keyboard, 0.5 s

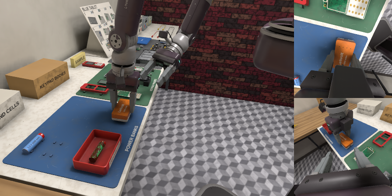R 34 293 640, -57 55 -62, -74 0 68, 68. L -57 360 549, 0 100 -1, 99 0 -17, 51. Base. Camera 395, 3 51 86, 100 -6 0

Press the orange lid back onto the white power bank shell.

L> f12 s1 z17
